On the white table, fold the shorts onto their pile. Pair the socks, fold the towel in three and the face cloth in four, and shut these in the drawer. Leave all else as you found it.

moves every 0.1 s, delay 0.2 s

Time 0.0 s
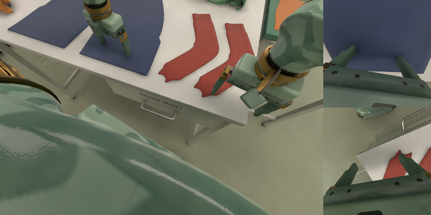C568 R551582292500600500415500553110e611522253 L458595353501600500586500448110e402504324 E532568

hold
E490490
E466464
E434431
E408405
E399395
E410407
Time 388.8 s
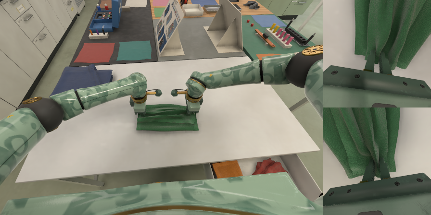C556 R535645345500600500496500600014e587550316 L477645344500600501504501400013e423574299 E495556

hold
L499503499
hold
hold
hold
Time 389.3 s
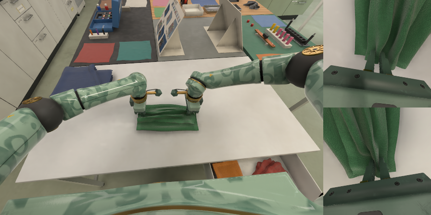C556 R535645345500600500496500600013e587550316 L477645344501600500504500400013e423574299 E495556

R501496499 L500497499
R501490499 L500490499
R501486499 L500485498
R500484498 L499483498
R500482498 L499483498
R500482498 L500483498
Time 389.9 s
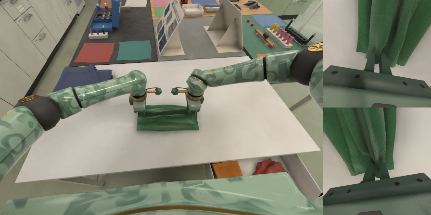C556 R536640344500600500496500600012e589546315 L477640343500600500504500400012e421571299 E495556

R500482497 L500482497
R501482497 L500482496
R501481497 L500481496
R500481496 L500481495
R500481496 L500481494
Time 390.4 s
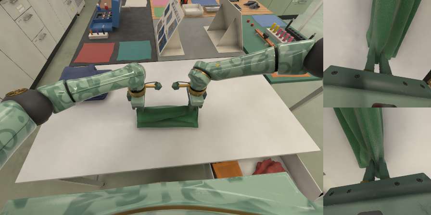C556 R536632344500600500496500600012e592541315 L477632342500600500504500400012e418567300 E495556

R501481496 L500481493
R501481495 L500481494
R501482495 L500482494
R501483495 L500483494500499500500
R501483496500499500500 L500483493
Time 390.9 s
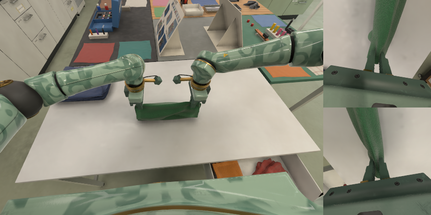C556 R536620341500600500496500600012e595533314 L477620338500600500504500400012e415560302 E495556

R501484495500498500500 L500483493500499501500
R501484495e501487498 L500484493500498501500
R501484495499498499500 L500484493500498500500
R501484495 L500485492499498500500
R501484494500498500500 L500485492
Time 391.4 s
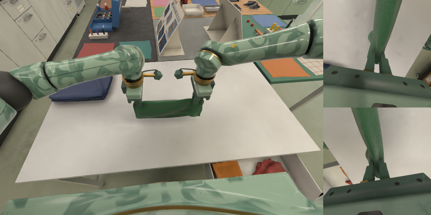C556 R536612339500600500494500600012e597527312 L477611335500600501506501400012e412554302 E495556

R501486495 L500486492500499500500
R501492497 L500491495
R500497498
L499500500
hold
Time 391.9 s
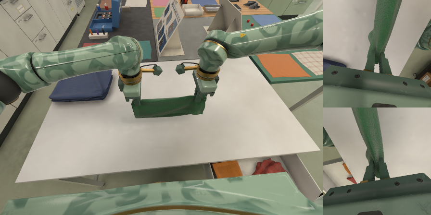C556 R537605337500600500492500600012e599524311 L478605332500600500508500400012e411550303 E495556

hold
hold
hold
hold
hold
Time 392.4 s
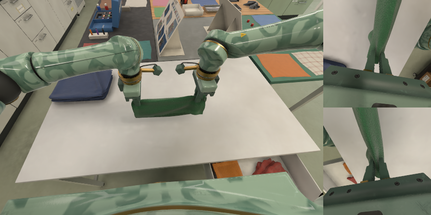C556 R537605337500600500492500600012e599524311 L478605332500600500508500400012e411550303 E495556

hold
hold
hold
hold
hold
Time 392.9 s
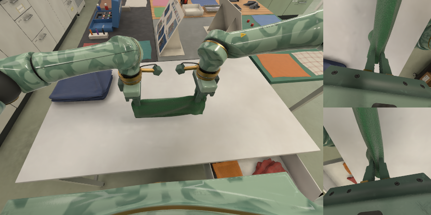C556 R537605337500600500492500600012e599524311 L478605332500600500508500400012e411550303 E495556

hold
hold
hold
hold
hold
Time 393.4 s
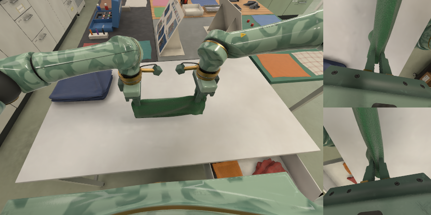C556 R537605337500600500492500600012e599524311 L478605332500600500508500400012e411550303 E495556

hold
hold
hold
hold
hold
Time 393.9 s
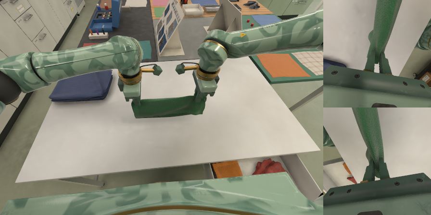C556 R537605337500600500492500600012e599524311 L478605332500600500508500400012e411550303 E495556

B497500500
B489499500
B478499500
B467498500
B458497500
B450497500
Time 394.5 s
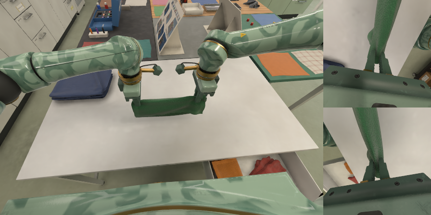C556 R537605336500600500492500600012e599524309 L478606331501600500508500400012e411550302 E495556

B443497500
B438496501
B435495501
B434496500
B435496500
